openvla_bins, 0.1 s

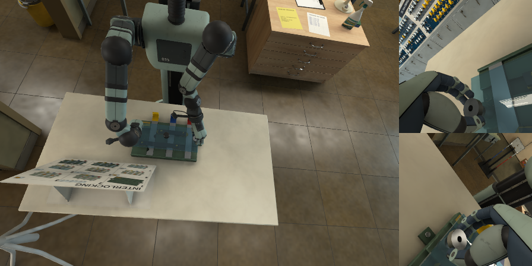R -292 -3 901, -13 40 91, -2 -92 40, 27, tips 12 19 104, 20 59 105, 5 59 105, -8 34 55. L -18 26 928, -14 40 91, -48 -83 29, 27, tips 13 -19 105, 20 -59 105, 5 -58 105, -8 -34 55. Base. Camera 923, 13 -40 -91

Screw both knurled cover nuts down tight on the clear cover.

128 128 128 128 128 128 32 128 128 128 128 128 128 128 128 128 128 128 128 127 128 128 128 128 128 73 128 127 127 128 128 128 128 128 128 128 128 128 128 128 128
